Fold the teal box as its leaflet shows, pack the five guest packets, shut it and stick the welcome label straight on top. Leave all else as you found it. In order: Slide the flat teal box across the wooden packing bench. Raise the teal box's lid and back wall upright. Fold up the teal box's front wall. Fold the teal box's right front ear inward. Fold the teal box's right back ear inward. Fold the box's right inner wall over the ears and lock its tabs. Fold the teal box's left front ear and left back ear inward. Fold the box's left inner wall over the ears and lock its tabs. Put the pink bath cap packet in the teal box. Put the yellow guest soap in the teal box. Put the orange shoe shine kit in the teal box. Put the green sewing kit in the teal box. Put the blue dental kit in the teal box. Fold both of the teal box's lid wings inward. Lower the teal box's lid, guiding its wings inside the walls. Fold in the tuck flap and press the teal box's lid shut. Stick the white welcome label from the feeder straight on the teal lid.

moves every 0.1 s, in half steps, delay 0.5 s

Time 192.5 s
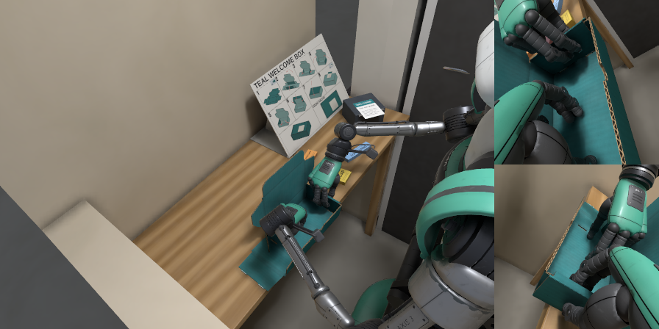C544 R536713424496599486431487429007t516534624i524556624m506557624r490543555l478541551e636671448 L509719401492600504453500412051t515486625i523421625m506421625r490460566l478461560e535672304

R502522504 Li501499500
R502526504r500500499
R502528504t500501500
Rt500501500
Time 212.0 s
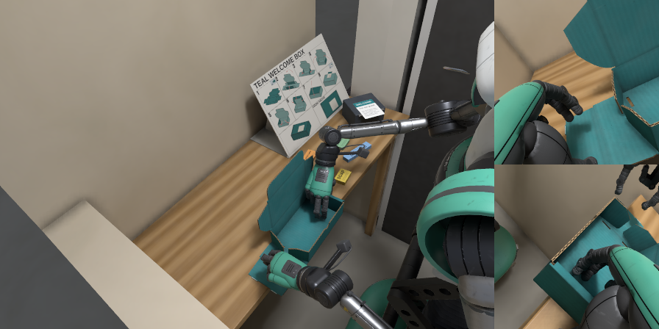C544 R535717425505600505457507410071t515504624i524589625m506590625r490540566l478539560e623667452 L499709368488595530581527447055t515488624i524418625m506419625r490459566l478461560e577670275

L531502545
L531502540
L528502540t501501500i501501501
L518502527
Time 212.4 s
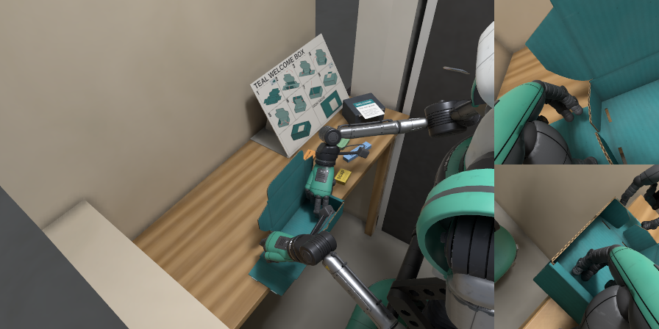C544 R535717425505600505458506410071t515504624i524589625m506590625r490540566l478539560e623667452 L501711381504598518586505450055t515488624i524418625m506419625r490459566l478461560e568679292

Lt501502500
Lt501502500
Li500499500
hold
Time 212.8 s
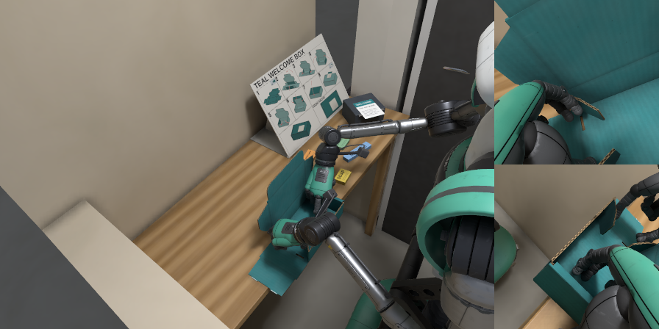C544 R535717425505600505458507410071t515504624i524589625m506590625r490540566l478539560e623667452 L507711390508599515587500451055t514487624i523418625m506419625r490459566l478461560e569681300

Rm497510501
Li500498499
L495502503e489498496
L490502507e479498497
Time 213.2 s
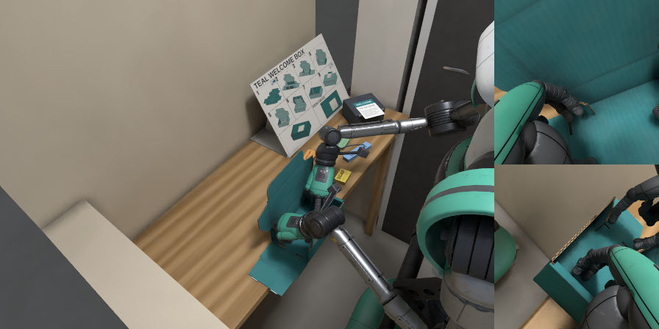C544 R535717425505600505457506410071t515504624i524589625m506590625r490540566l478539560e623667452 L510711393508599515587500450054t515488624i524419626m506419625r490459566l478461560e570682303

L488502508i499498500e477498498
hold
Rm499509501 L488502490
Rm499508501 L478500469
L465498448501500502500
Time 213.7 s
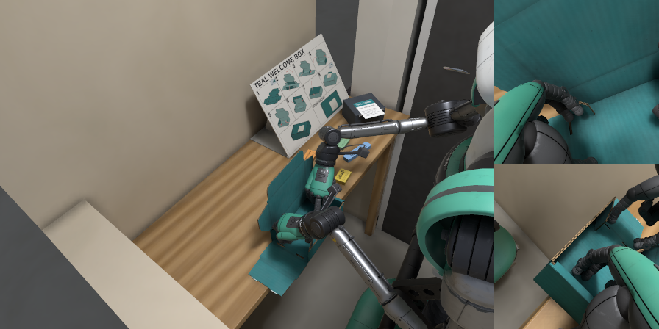C544 R536717425505600505457506410071t515504624i524589625m506591625r490540566l478539560e623667452 L510711393508599515587500450055t515488624i524419625m506419625r490459566l478461560e569682302

Rm500507501 L462494436505502506500
Rm500506502 L465492433511506513500
L474490437515510522500i501501500
Rm500506502 L483490437518510527500t500499500
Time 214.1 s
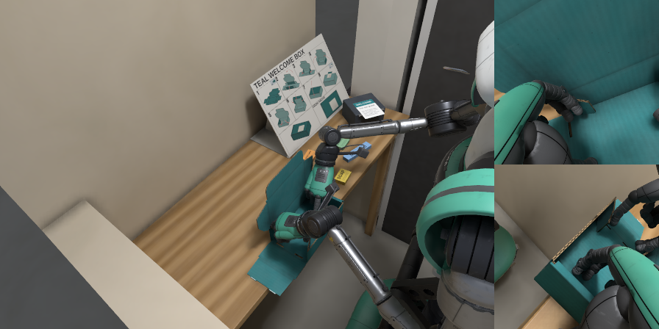C544 R535717425505600505457506410072t515504624i524589625m505592625r490540566l478539560e623667452 L508711393508599515587500450056t515488624i523418625m506419625r490459566l478461560e566681301

Rm500506502 L491494436520510528500
L496498428520508528500
Rm500505502 L500502422522508527500
L503504425521506525500
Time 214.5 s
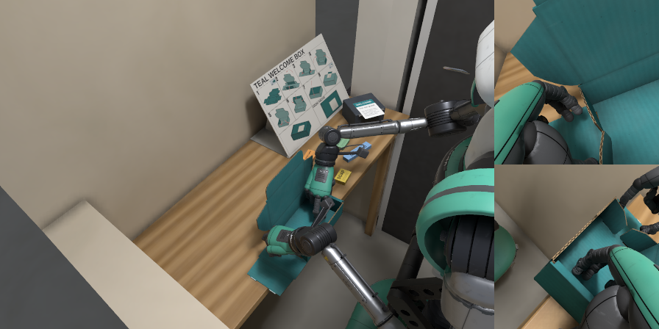C544 R535717425505600505457506410072t515504624i524589625m506592625r490540566l478539560e623667452 L500710380503598519585508448057t516489624i523417625m506419625r490459566l478461560e567676286

L501506435518506522500
Rm500505502 L500504455512504514500
L498504479505502506500
hold
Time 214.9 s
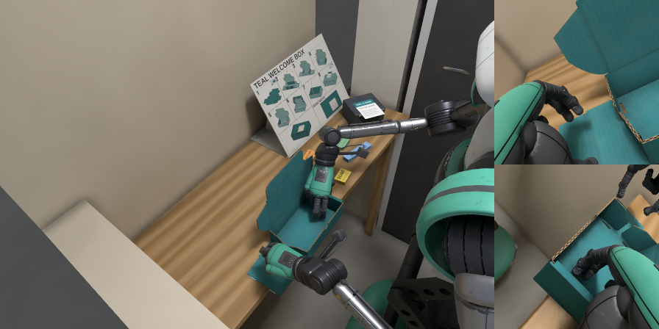C544 R535717425504600505457506410071t515504624i524589625m506592625r490540566l478539560e623667452 L498708367485593533578531445055t516488624i524418625m506419625r490459566l478461560e576665268

Rm500504501 L498502501
hold
hold
hold
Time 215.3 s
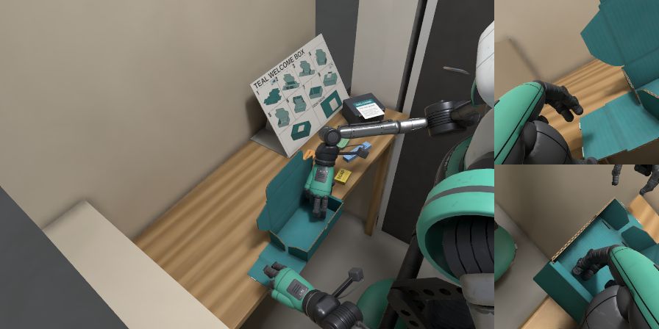C544 R535717425504600505457506410071t515504624i524589625m506591625r490540566l478539560e623667452 L499708357475587543571546447055t516488624i524418625m506419625r490459566l478461560e580657261

L497524499t499495500i500505500m500505500
L496548500500502500500
Rm499503502 L491564500t500495500i500505500m500505500
L487560502t500496500i500504500m500504500
L480540510t500494500i499503500l500500499
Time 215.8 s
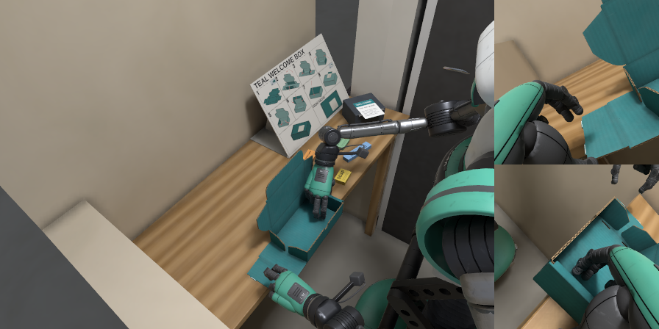C544 R535717425504600505457506410071t515504624i524589625m506591625r490540566l478539560e623667452 L499708356475586544570547447055t516488624i524418625m506419625r490459566l478461560e580656260

Rm500503502 L473518522t500499500i500502500l501500500
Rm500503502 L468504529t500495499i500503499m500503499
L469498528t500501500i500500501m501500500
L477476522i500499500m500499500
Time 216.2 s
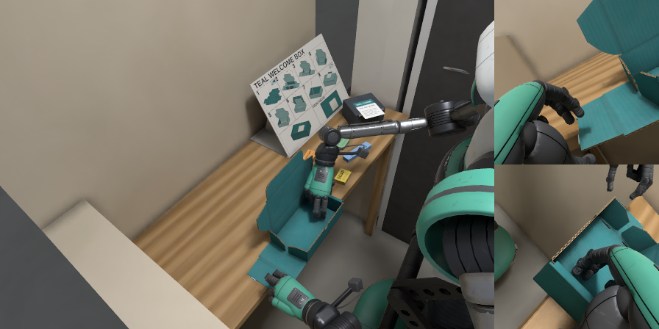C544 R535717425504600505457506410071t515504624i524589625m506591625r490540566l478539560e623667452 L498716356475586544570547446046t515484624i524423625m506423625r490459566l478461560e578658262

L490452516498498501500
Rm500503502 L500434518497498504500
L508430521496500506500
L515430526497504508500
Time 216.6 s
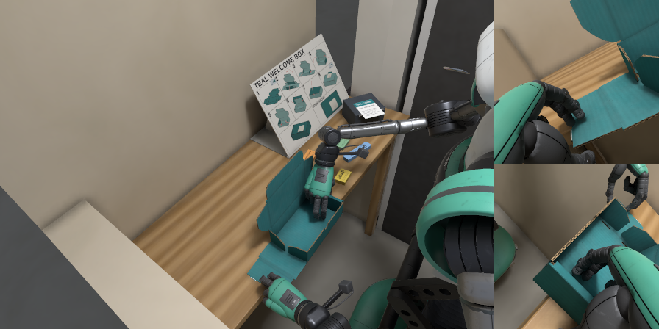C544 R535717425504600505457506410071t515504624i524589625m506591625r490540566l478539560e623667452 L492721360475586544570547446038t515479624i524427625m506427625r490459566l479461560e572664266

L521434530501510506500t502492499i500502500m500503500l500500499
Rm501503501 L528440535504512507500t502485498i499505500m500506499r500500497l500500497
L535448539504512509500t503480496i499508499m500508498
L541456542507512510500t503483497i499505499
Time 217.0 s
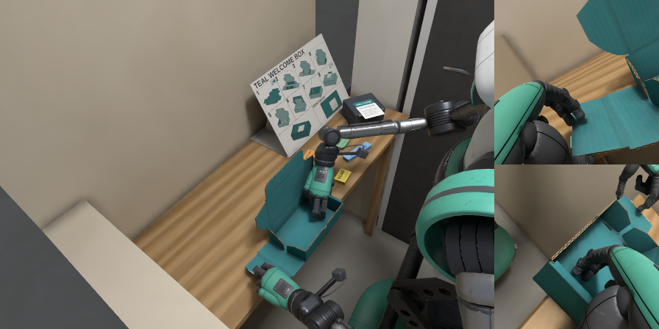C544 R535717425504600505457506410071t515504624i524589625m506590625r490540566l478539560e623667452 L491712363474587543569548446044t513484624i524425625m506425625r490459566l479461560e573664267

L544464543509512509500t502492499m500503500r500500497l500500498
L542472544509510509500t500514503i501494501m500494502r500500502l500500502
L539482543508510507500t500517503l500501502
Rm501502502 L526492530506506504500t500518502l500500503
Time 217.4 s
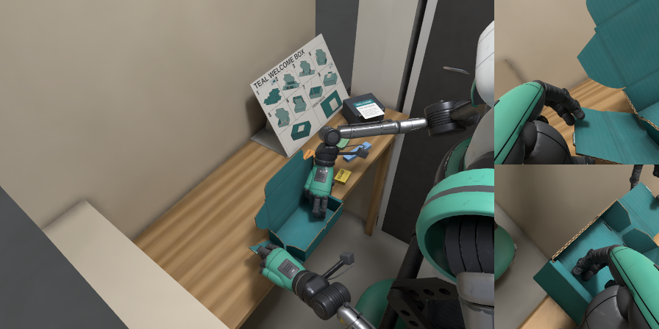C544 R535717425504600505457506410071t515504624i524589625m506590626r490540566l478539560e623667452 L495700368472585544564551443042t513482624i524427625m506425625r490459565l479461559e574663266

Lt501511500r499500502l500500502
Lt502507500i500499500
Lt502503500r500500501
R498500501500500500500 L498500501t502500500
